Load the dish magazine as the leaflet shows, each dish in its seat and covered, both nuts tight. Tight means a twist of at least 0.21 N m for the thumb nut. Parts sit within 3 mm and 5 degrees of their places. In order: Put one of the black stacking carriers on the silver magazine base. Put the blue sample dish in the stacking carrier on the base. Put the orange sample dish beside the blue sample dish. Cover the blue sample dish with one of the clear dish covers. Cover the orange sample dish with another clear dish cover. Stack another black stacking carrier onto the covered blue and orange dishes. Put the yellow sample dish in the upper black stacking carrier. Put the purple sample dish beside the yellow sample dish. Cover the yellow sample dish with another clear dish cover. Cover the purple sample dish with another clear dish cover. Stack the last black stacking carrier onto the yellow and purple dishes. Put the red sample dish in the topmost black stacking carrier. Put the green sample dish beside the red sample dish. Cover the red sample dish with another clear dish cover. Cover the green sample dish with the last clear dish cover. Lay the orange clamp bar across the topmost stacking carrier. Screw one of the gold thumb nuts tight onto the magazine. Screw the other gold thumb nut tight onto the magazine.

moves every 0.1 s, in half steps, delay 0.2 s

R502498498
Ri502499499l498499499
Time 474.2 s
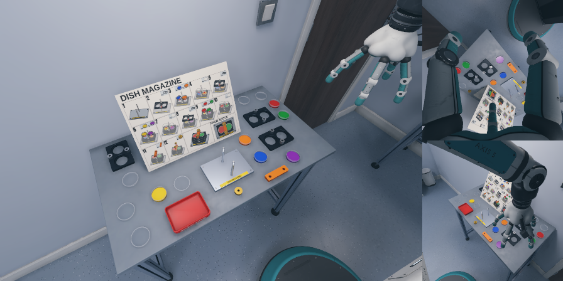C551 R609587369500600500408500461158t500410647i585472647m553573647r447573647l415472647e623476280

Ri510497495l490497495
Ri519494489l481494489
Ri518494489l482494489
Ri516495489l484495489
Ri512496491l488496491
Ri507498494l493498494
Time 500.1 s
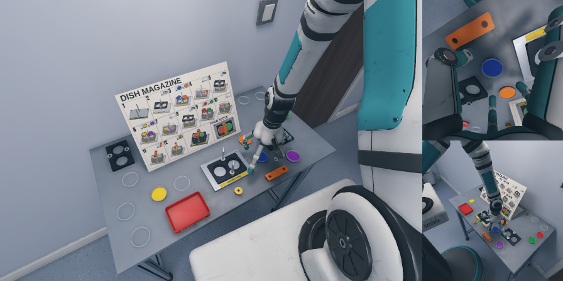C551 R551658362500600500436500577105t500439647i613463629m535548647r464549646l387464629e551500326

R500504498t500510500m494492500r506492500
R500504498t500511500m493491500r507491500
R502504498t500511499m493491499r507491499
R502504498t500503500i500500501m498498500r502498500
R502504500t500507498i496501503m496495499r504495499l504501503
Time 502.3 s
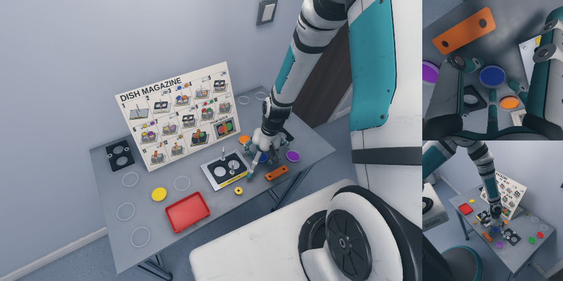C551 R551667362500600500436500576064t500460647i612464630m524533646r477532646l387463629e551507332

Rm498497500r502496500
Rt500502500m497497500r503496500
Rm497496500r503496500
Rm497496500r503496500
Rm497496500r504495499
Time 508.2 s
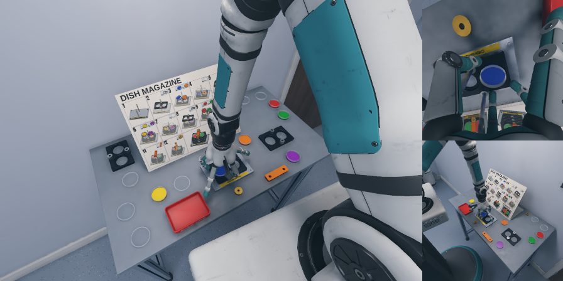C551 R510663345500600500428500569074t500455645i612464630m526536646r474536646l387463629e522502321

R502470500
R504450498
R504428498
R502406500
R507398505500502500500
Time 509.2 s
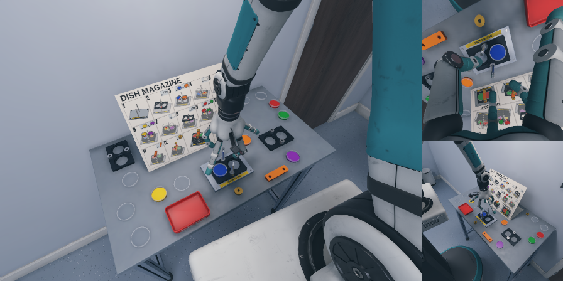C551 R515635352499600500433500574072t500456646i612464630m526536646r474536646l387463629e534484304

R567530591502522500500
R565534587502522500500
R560540579502520500500
R538558552502512498500
R517570520502506498500
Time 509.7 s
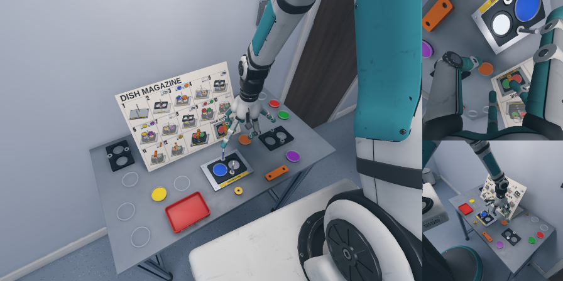C551 R533642377499600499450500587072t500456646i612464630m526536646r474536646l387463629e542495321

R502558502502502500500
R500538498
R500518498
hold
hold
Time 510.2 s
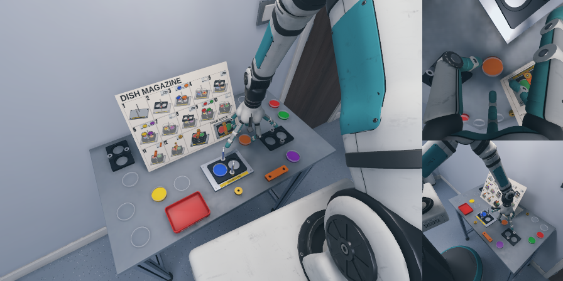C551 R538658384500600500455500589072t500456646i612464630m526536646r474536646l387463629e544507332

hold
R502498498
R502500498
R502508498
R500520498
R500530498
R500532498
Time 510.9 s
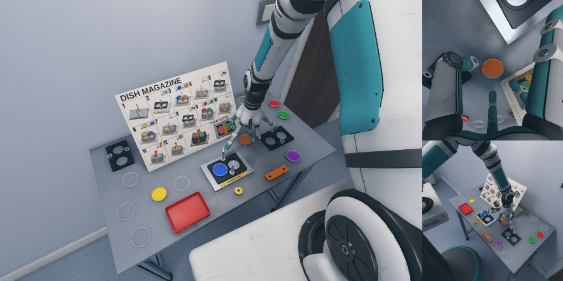C551 R538659384500600500455500589072t500456646i612464630m526536646r474536646l387463629e544509333

R502526498
R502518498
hold
hold
hold
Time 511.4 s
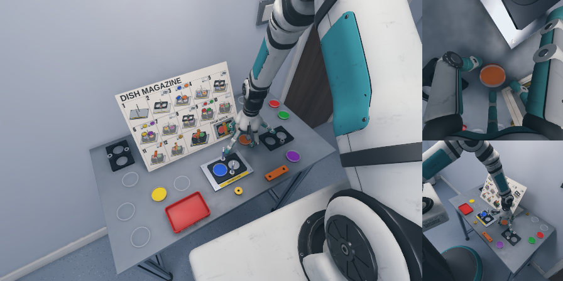C551 R538667384500600500455500589072t500456646i612464630m526536646r474536646l387463629e543514336

hold
Rt500505501m498497501r502497501
Rt500504502
Rt500504502
Rt500506501m498497501r502497501
Rt500508500m498497501r502497501
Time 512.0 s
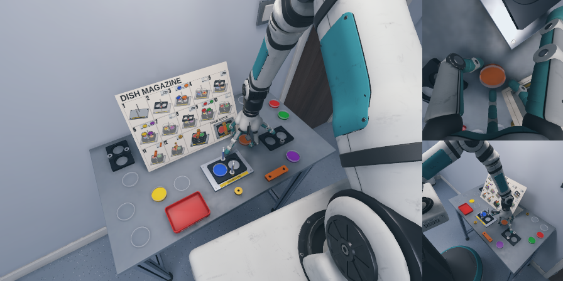C551 R538667384500600500455500589066t500460647i612464630m524534647r476534646l387463629e543514336

Rt500508499m498497501r502497501
Rm497496500r503496500
Rm497496499r503496499
Rm497495499r503495499
Rm497496499r503495499
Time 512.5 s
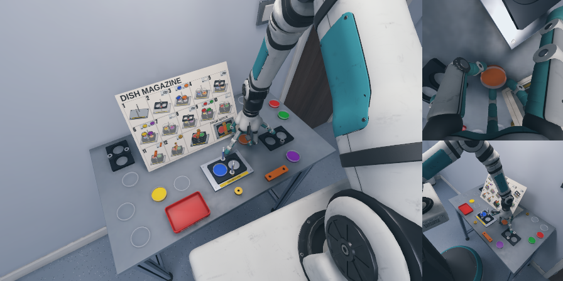C551 R538667384500600500455500589053t500469647i612464630m521529647r479529647l387463629e543514336

Rt500501500m497496500
Rt500503499m496496499r503496499
Rt500504499m496496499r504497499
R502486498t500506498m495495498r505497499
R502472498t500507498m494495497r506497499
R502464498t500508497
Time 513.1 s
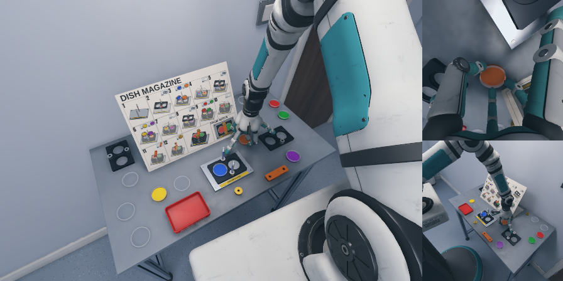C551 R538667384500600500455500589050t500468647i612464630m520526647r480526647l387463629e543514336

R500466498
R500478498
hold
hold
hold
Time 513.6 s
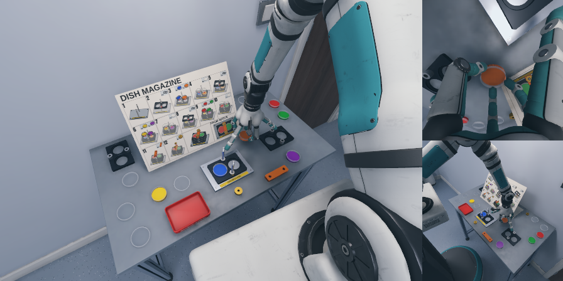C551 R538660384500600500455500589049t500469647i612464630m519527647r481527648l387463629e544509333

R502482498
R505466493
R523460473500504500500
R540464447500508500500
R533482422500514500500
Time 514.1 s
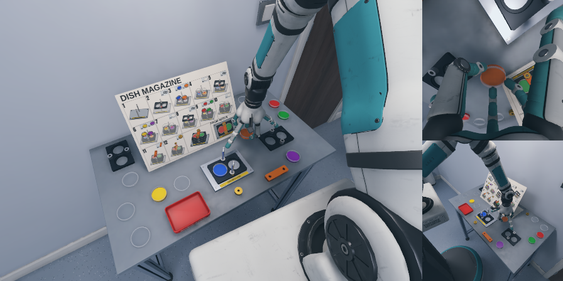C551 R539655383500600500456500590049t500470647i612464630m519527647r481528648l387463629e544506331

R507502407500518500500
R465510412500520500500
R430510424498522500500
R418510435498520500500
R425512447500518500500
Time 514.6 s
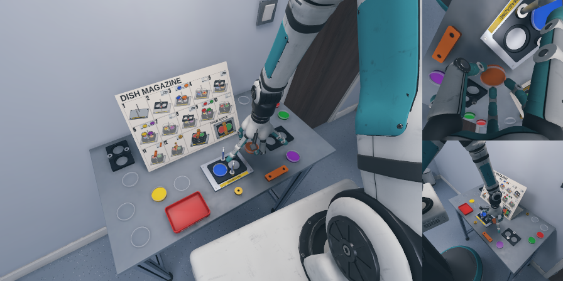C551 R538653361500600500470500595049t500470647i612464630m519527647r481528648l387463629e545497323

R449516464500512500500
R476522481
R493516495
hold
R502498498500500502500
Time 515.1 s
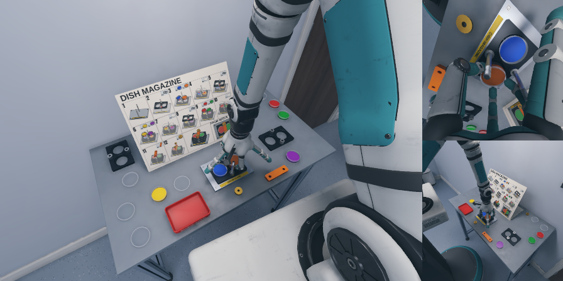C551 R524658351501600500481500598049t500470647i612464630m519527647r481528648l387463629e533498321

hold
R502498500
hold
R502506500
R502512500
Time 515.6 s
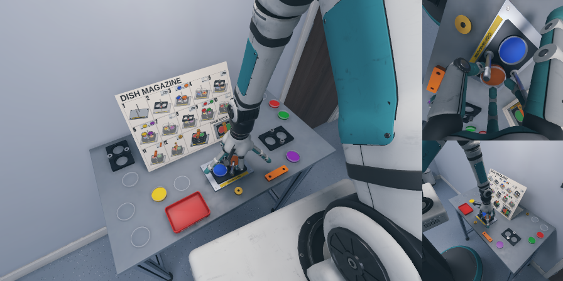C551 R524658351500600500481500598049t500470647i612464630m519527647r481528648l387463629e533498322

R502514500
R502510500
R502510498
R502508498
R502504498
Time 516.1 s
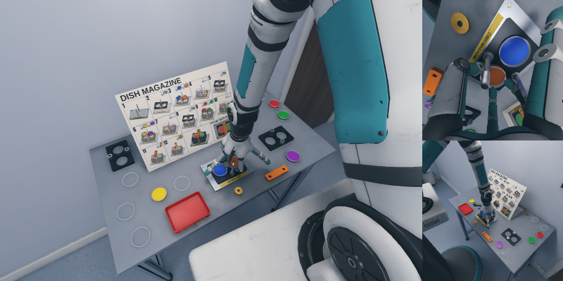C551 R524661352500600500481500598049t500470647i612464630m519527647r481528648l387463629e532501324

hold
Rt500499500m498496499r501497499
Rm496494498
Rt500487499m506508498r494507498
Rt500487498r494508498
Rm507511498r493510497
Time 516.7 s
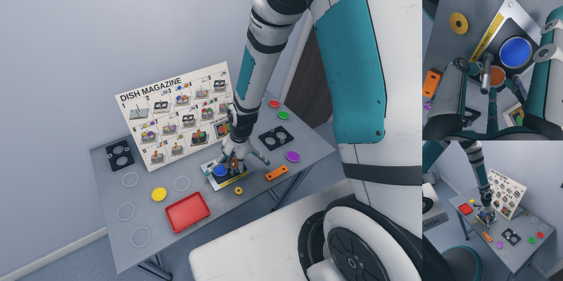C551 R524662352500600500481500598050t500467647i612464630m520526647r480527648l387463629e532502325

R502498500t500497499m503506499r497505499
Rt500501500m501502500r499502500
R502498500500498500500
R502494500r501499500
R502482498r501499500
